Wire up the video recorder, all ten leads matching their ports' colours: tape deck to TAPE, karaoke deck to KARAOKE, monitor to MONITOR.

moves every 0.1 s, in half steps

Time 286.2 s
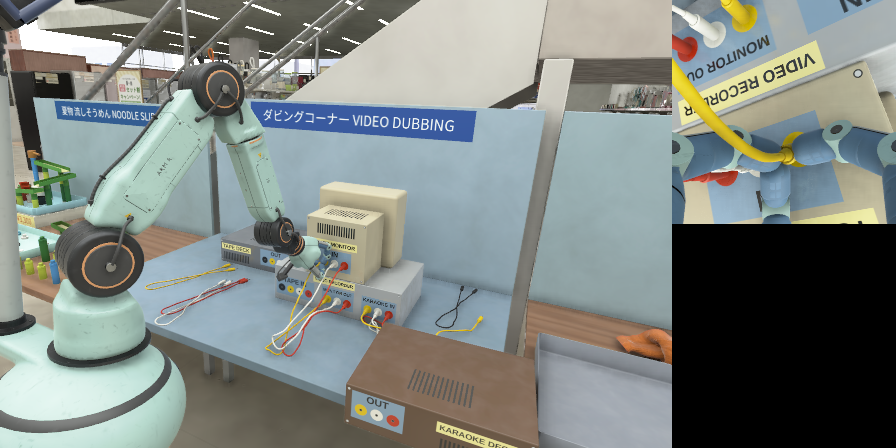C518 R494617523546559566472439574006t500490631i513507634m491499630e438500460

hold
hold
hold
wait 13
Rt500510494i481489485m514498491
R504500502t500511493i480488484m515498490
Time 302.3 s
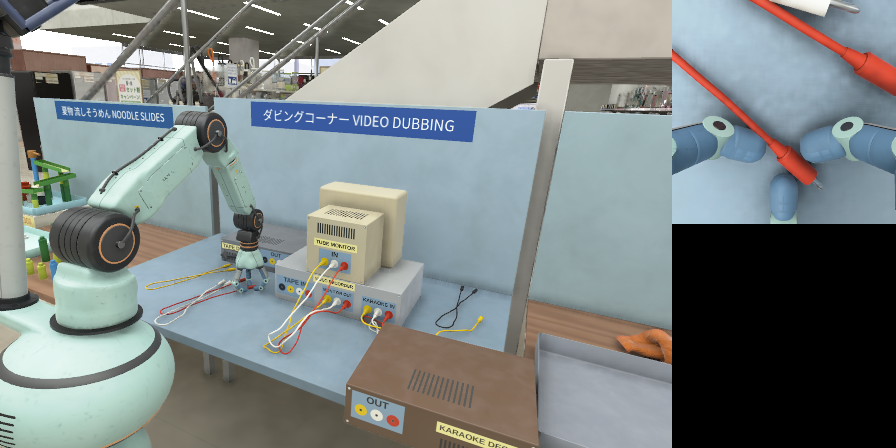C518 R433658561500600500567500574025t500479632i517510632m482510632e415525514

hold
Rt500505501i496498501m504498501
hold
Rt500504500m504498500
Rt500504500i496498500m504498500
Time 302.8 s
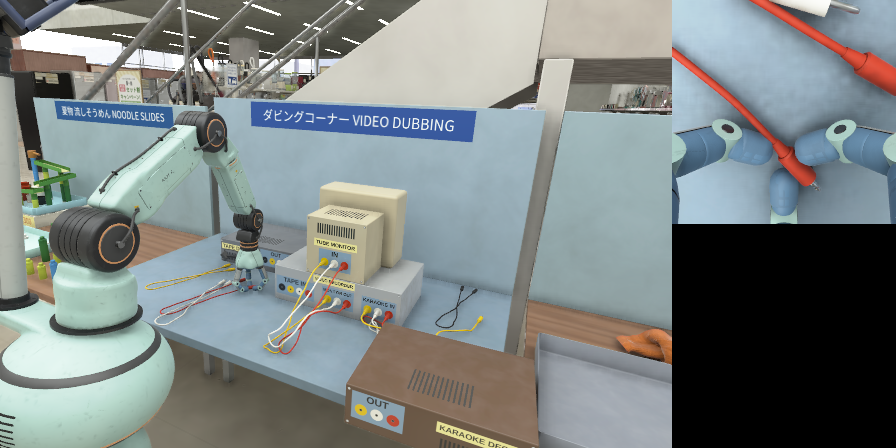C518 R433658561500600500567500574016t500484633i514508632m486508632e415525514

Rt500504500i499500500m504498500
Rt500499500m501500500
Rt500502498i495497497m505497497
Rt500506496i490494494m509495494
Rt500509495i487493492m512493492
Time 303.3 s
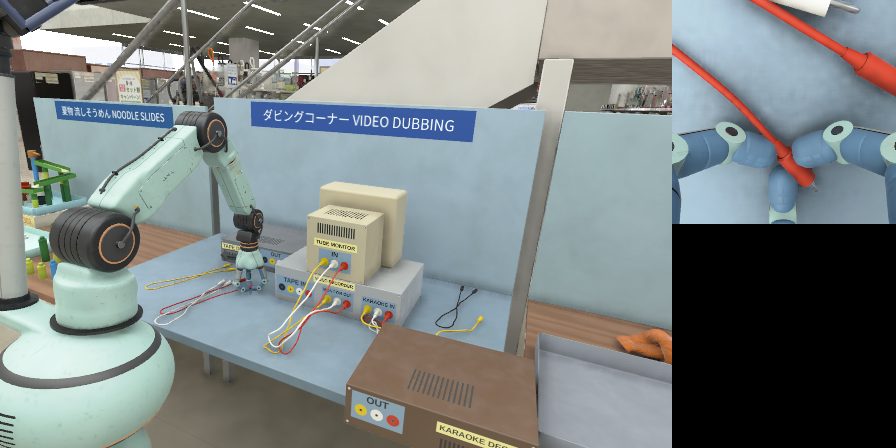C518 R433658561500600500567500574010t500487631i513507631m489505631e415525514

hold
hold
hold
R500494497i488493493
R500484497
